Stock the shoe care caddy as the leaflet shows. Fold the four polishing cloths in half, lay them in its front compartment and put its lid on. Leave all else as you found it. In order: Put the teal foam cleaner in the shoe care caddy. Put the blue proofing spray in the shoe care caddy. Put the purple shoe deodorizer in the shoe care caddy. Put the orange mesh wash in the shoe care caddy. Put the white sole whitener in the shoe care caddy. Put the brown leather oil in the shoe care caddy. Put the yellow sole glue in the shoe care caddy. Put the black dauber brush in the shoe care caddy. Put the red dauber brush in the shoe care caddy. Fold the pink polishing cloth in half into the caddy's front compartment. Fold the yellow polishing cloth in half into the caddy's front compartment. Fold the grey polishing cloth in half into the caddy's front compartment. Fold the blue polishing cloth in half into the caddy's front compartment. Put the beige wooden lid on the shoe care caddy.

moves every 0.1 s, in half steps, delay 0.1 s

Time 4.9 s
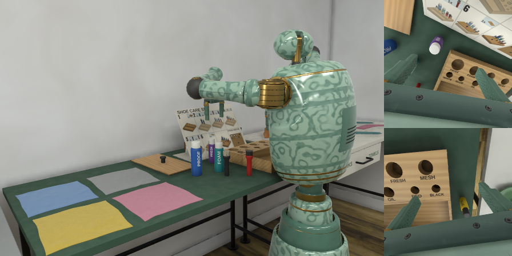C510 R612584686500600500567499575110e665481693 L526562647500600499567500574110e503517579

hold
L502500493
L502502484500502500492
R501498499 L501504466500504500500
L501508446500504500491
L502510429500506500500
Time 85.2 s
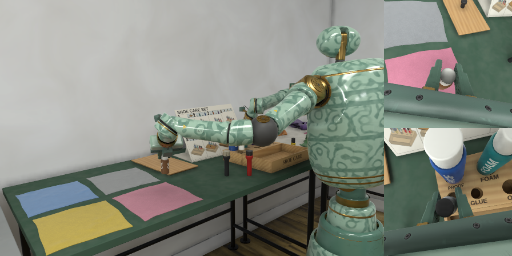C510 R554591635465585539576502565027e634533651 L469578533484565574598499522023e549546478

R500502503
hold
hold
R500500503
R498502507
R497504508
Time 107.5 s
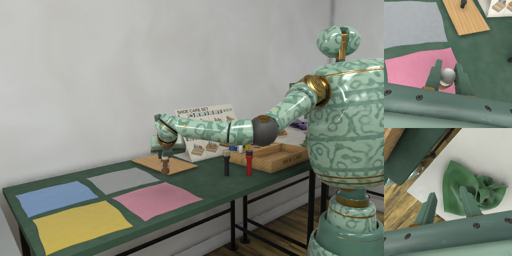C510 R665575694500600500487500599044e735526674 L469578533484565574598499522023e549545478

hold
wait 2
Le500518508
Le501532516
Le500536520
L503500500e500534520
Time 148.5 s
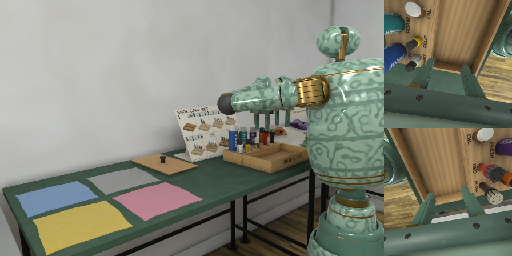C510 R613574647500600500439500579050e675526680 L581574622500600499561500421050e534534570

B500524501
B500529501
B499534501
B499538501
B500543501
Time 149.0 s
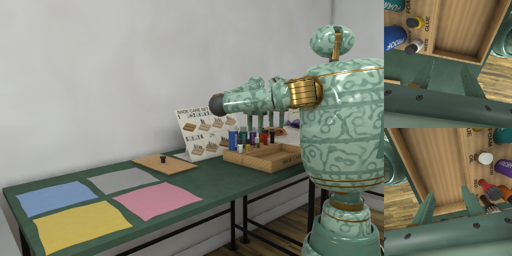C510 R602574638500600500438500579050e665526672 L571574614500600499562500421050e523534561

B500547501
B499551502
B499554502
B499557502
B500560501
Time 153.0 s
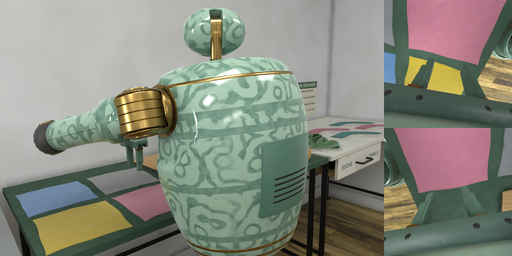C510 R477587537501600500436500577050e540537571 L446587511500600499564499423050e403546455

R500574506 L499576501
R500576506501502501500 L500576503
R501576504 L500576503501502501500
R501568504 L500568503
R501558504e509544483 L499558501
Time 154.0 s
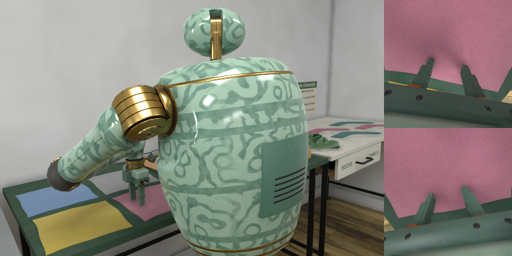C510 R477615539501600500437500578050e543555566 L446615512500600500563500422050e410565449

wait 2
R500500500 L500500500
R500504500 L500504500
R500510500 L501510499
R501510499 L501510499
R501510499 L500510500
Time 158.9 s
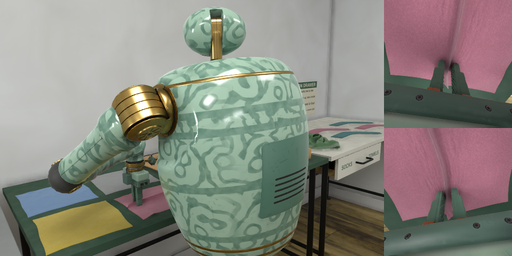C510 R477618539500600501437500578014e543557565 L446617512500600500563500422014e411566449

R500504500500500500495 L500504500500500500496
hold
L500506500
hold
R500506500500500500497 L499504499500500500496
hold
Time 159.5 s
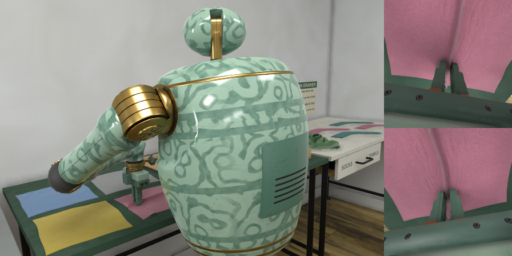C510 R477618539500600501437500578009e543557565 L446617512501600500563500422011e411566449

R501504501500500500503
hold
R501504501500500500495 L500506500499500501495
hold
L499504499
R500506500
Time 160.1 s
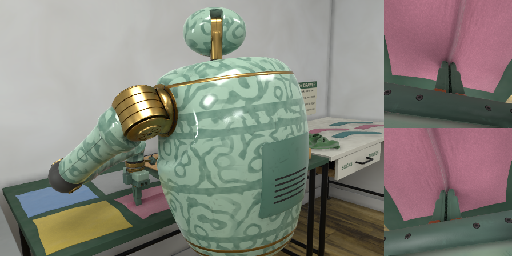C510 R477618539500600500437500578002e543557565 L446617512500600500563500422002e411566449

hold
R501504501
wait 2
R501500501 L500500500
R501494501 L500494500
R500480500 L500482500
R501468499 L499468499
R501460499 L500460497
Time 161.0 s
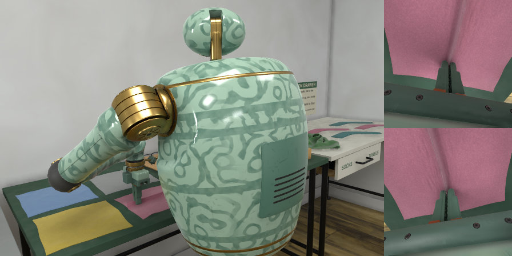C510 R477615539500600501437500578002e543555566 L446614512500600500563500422002e410564450

R501456499500498500500 L501456499
R500452500 L500454500
R500452500 L500452500
R501454499 L501452499
R503454497 L501452499
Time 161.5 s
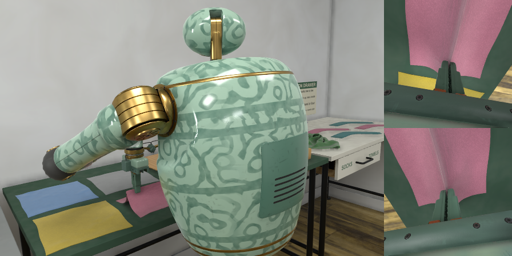C510 R477604539500600501437500578002e542547569 L446603512500600500563500422002e406555453

R503454497 L503452497
R503454497 L503452497e491470508
R504454496 L504454496
R506454494 L506454494
R507454493 L507454493
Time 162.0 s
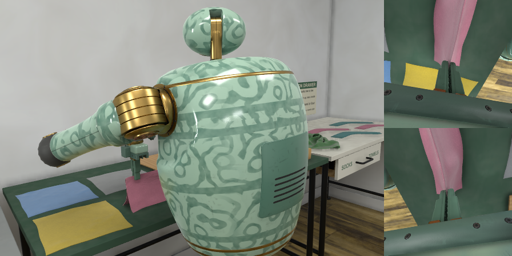C510 R477593538500600501437500578002e541539571 L446592512500600499563500422002e404548455

R509454492e497472506 L509454492501500499500
R507454490 L509454489
R507456490 L507454490
R507460490 L509458492
R509466492 L507466493
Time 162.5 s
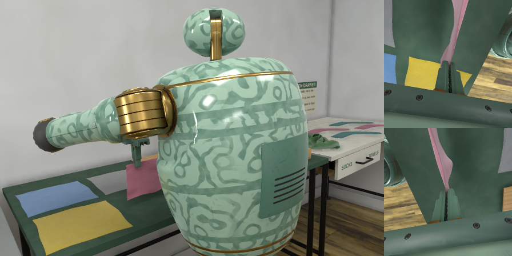C510 R479579536500600500437500578002e541529572 L448578510500600500563500422002e401536457

R506476494 L506474494
R503484497 L502484496
L501492499
hold
hold
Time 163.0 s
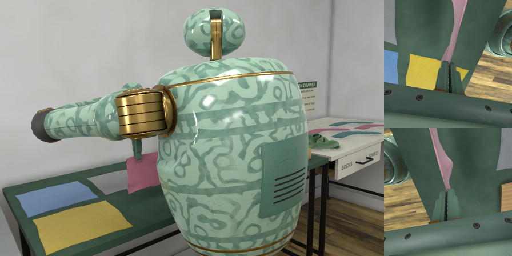C510 R480575535500600500437500578002e541526573 L449574509500600500563500422002e400533457

hold
R500498497
hold
hold
hold
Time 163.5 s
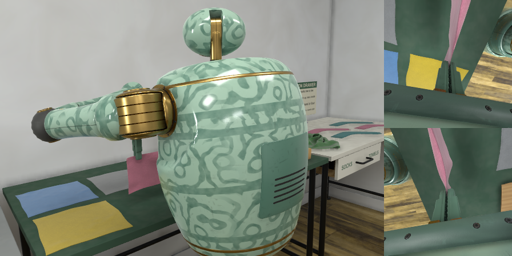C510 R480575535500600500437500578002e541526573 L449574509500600500563500422002e400532457

hold
hold
hold
hold
hold
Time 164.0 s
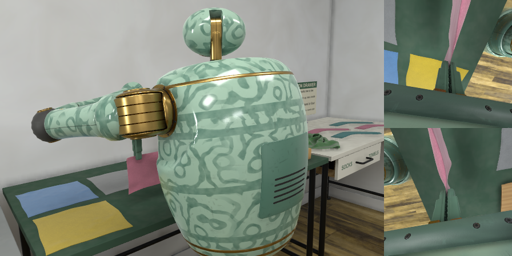C510 R480575535500600500437500578002e541526573 L449574509500600500563500422002e400532457

hold
hold
hold
hold
R500496500 L501496499
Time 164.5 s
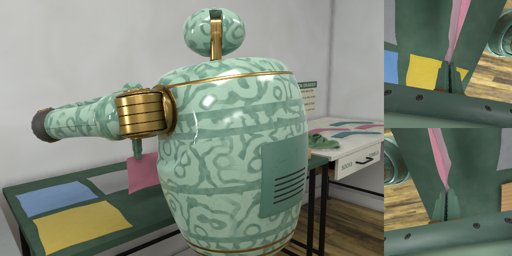C510 R480575535500600500437500578002e541526573 L449574509500600500563500422002e400533457

R500492500 L501490499
R501482499 L501482499
R501476499 L501476499
R501474499 L501474499e500484503
R501474499 L500474500e500486503
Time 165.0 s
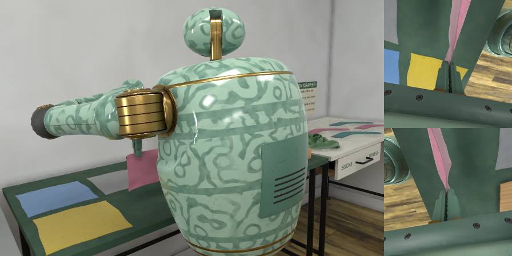C510 R480572535500600500437500578002e541523573 L449571509500600500563500422002e400530457

R501480499 L500480500
R500486500 L500488497
L500494497
hold
L500498500
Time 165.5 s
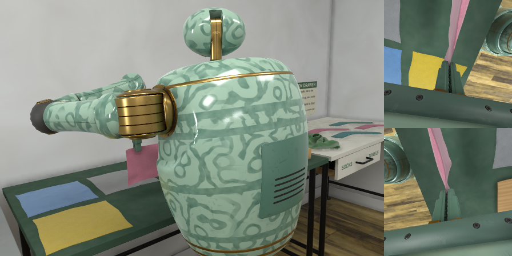C510 R480567535500600500437500578002e541520573 L449566508500600500563500422002e400527458

hold
hold
hold
hold
R500500497
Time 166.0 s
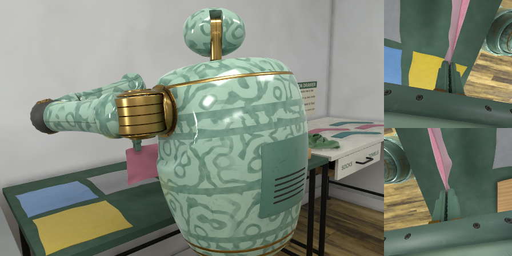C510 R480567535500600500437500578002e541520573 L449566509500600500563500422002e400527458

hold
hold
hold
hold
hold
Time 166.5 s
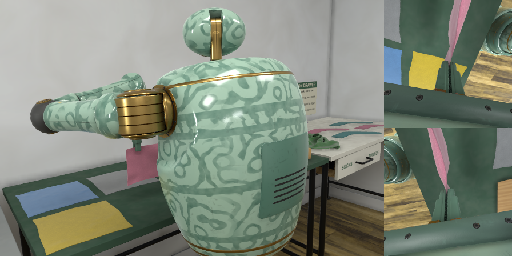C510 R480567535500600500437500578002e540520573 L449566509500600500563500422002e400527458

B500499500
B500495500
R503498500500498500500 B500490500
B500484500
R503498500500500500500 B500479500
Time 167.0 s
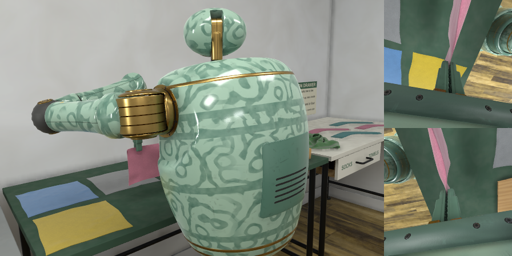C510 R481567536500600500437500578002e542520574 L450566510500600500563500422002e402527459

B500474500
B500469500
B499465500
B499460500
R503500500 B500456500
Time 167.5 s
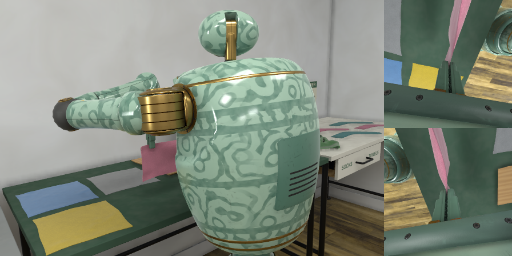C510 R492567545500600500437500578002e553520583 L461566519500600500563500422002e413527468

B500452500
B499449500
B499446500
B500443500
B500440499
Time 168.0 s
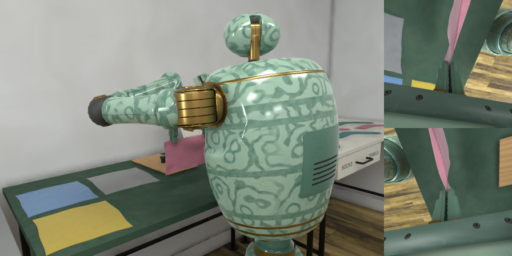C510 R512567561500600500437500578002e573520599 L481566535500600500563500422002e433527484

B499438499
B499436500
B499435500
B500434500
B500434500
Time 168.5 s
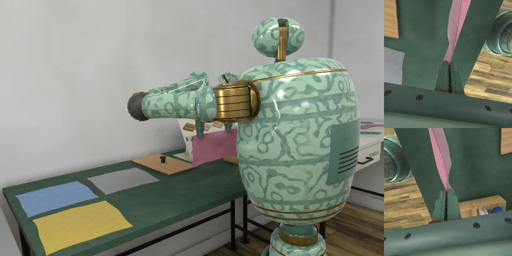C510 R538567582500600500437500578002e599520620 L507566556500600500563500422002e458527505

B500433500
B499433500
B499434500
B499436500
B499438500
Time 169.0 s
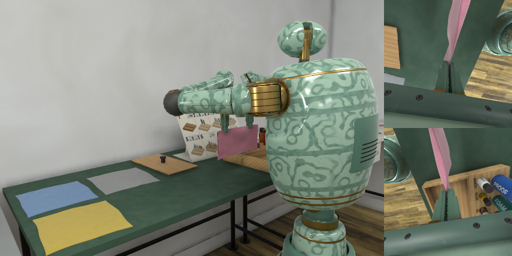C510 R565567605500600500437500578002e626520642 L534566578500600500563500422002e485527528

B500439500
B500441499
B500444499
B499448500
B499451500
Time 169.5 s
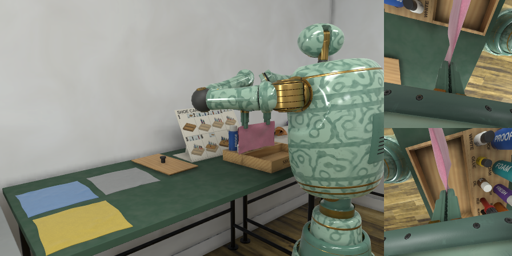C510 R590567625500600500437500578002e651520662 L559566599500600500562500422002e510527548

B499455500
B500459500
B500463500
B500467500
B500472500
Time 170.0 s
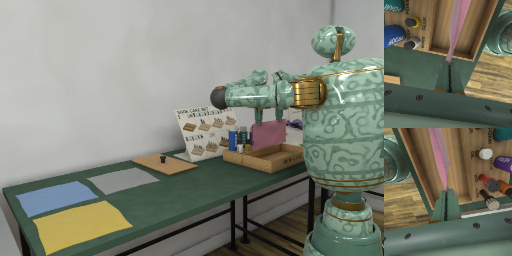C510 R608567640500600500437500578002e668520677 L577566613500600500562500422002e528527562

B500477500
B500482500
B500488500
B500493500
hold
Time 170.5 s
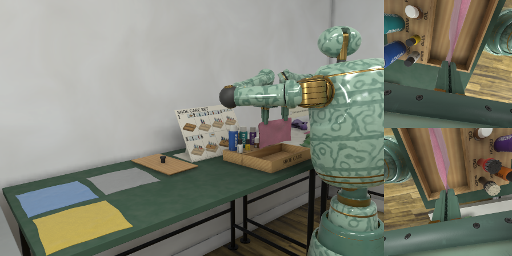C510 R617567647500600500437500578002e677520684 L586566621500600500562500422002e537527570

hold
hold
hold
hold
hold
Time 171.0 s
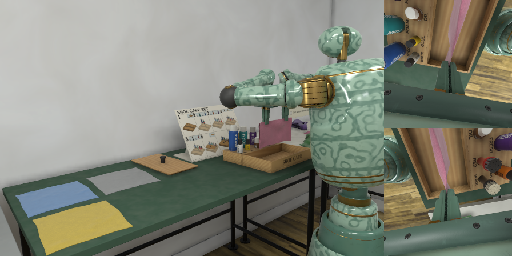C510 R617567647500600500437500578002e678520685 L586566621500600500562500422002e537527570

hold
hold
hold
hold
hold
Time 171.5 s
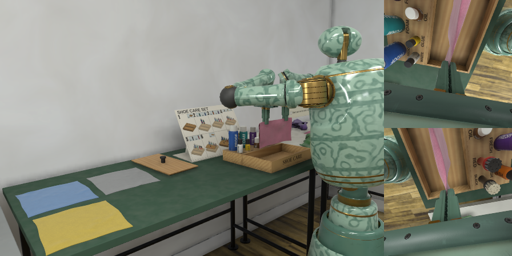C510 R617567647500600500437500578002e678520685 L586566621500600500562500422002e537527570

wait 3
R499500501 L499500501
R497502503 L497504503
R493506507 L494508506
R490510510 L488510508
R486514511 L486514511
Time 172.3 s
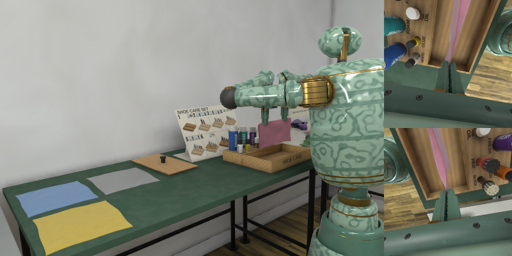C510 R616568648500600500437500578002e677520685 L585568622500600500562500422002e537528570

R483516514 L484516512500498500500
R483514517 L484516512
R484514515500498500500 L483516514
R486516514 L487520512
R487520512 L488522511
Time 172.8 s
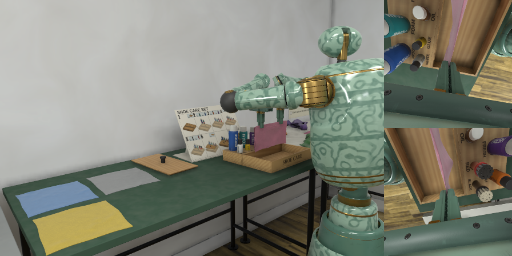C510 R611573652501600500436500577002e675524684 L581572625500600499563499422002e537532569

R488522511 L490522510
R491524508 L493524507
R493524507 L494526506
R494526506 L494526506e507528499
R494526506 L497526506e507528499
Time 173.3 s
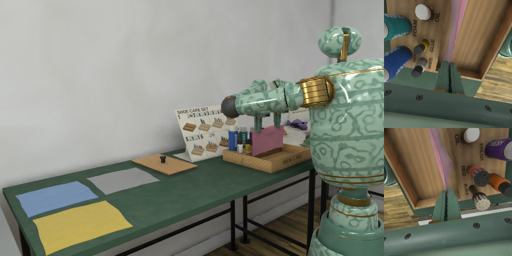C510 R609579655501600500436500577002e674529683 L578579628500600500563499422002e538537569

R496526504 L498526504e507526499
R499526501 L499528501
R500526500 L501526499
R504524496 L506524492
R509522489 L510520488
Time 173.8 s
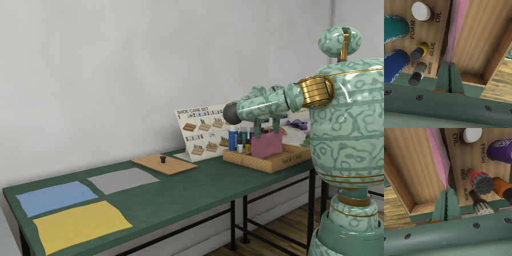C510 R608586656501600500436500577002e674534683 L578586628500600500563500422002e540544569

R513520485 L515518483500498500500
R516518482 L516516482
R516516482 L515516481
R515514481e507518499 L515516481
R515516481 L515516481
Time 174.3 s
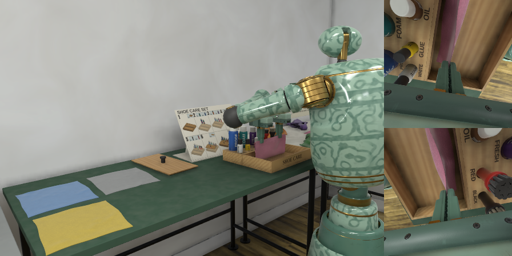C510 R611591652501600500436500577002e676538682 L582591624500600500564500423002e540547566

R516516482 L516516482
R516516482 L515516483
R515516483 L515516483
R513518482 L515518483
R513518482 L513518482
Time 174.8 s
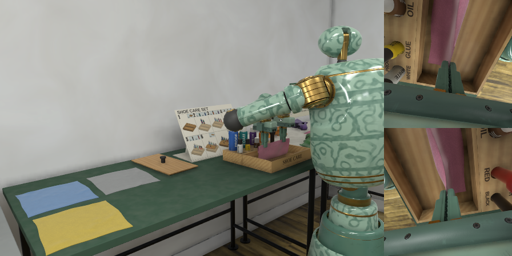C510 R615596647501600500436500577002e678542682 L585595620500600500564500423002e540550564

R515518483 L513518482e506520492
R515518483 L515518483
R515518483 L515518483
R513518482 L513518485
R512520483 L512520483
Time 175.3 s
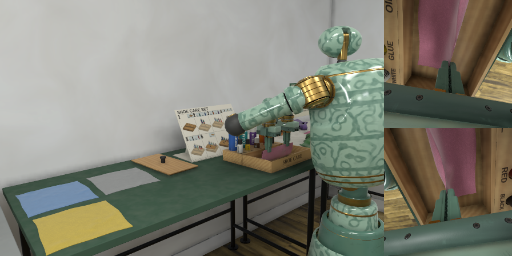C510 R619602642501600500436500577002e679546681 L589601615501600500564500423002e541556562

R513520485 L512520483
R513520485 L513520485
R513520485 L513520485
R513520485 L513520485
R512522486 L513522485
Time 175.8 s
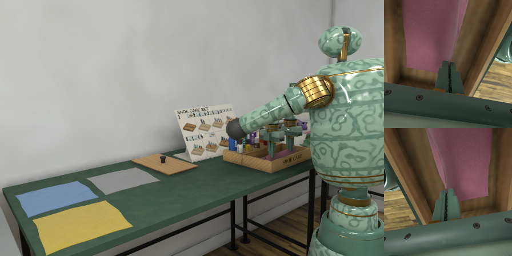C510 R623607638501600500436500577002e681550680 L593606611501600500564499423002e542560559

R512522486 L512522486
R510522488 L510522488
R509520489500502500500 L509520489
R509518489 L507518490e509520492
R506512492 L506512492
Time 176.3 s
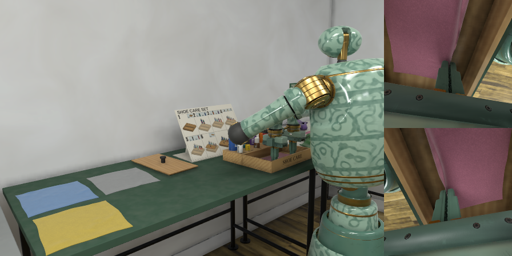C510 R625612635501600500436500577002e682553679 L595611608501600500564500423002e544563557

R504508496 L504508496
hold
hold
hold
R500498500500500500512 L500498500500500500512
hold
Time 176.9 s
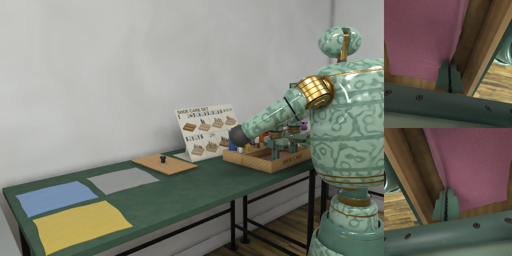C510 R626614635501600500437500577002e682555679 L596613607501600500564500423002e545565556

R501496499 L501496499
R501494499 L501494499
R502492496 L503490497
R504490493 L504488493
R506484492 L506486492
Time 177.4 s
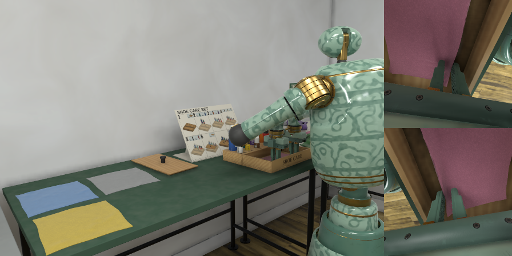C510 R626613634501600500437500577014e682554679 L596612607501600500564500423014e544565557

R507480493 L506482492
R506476494 L506476494
R504474496e498488504 L503472497
R501466499 L503466500
R500464500 L501464501
